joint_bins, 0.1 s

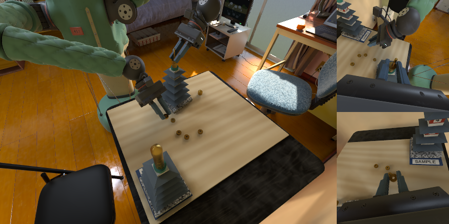R joints 108 0 -111 96 -127 49 84, 768 351 864, 61 43 -67, 57 -82 0, 21. L joints 3 129 -17 123 -2 39 -88, 595 428 994, 31 -67 -67, -91 -42 0, 20. Torso joints 487. Camera 1132 310 1319, -63 9 -77, 19 98 -4

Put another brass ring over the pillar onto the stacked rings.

131 129 131 134 130 133 130 36 128 128 128 128 128 128 128 86 128
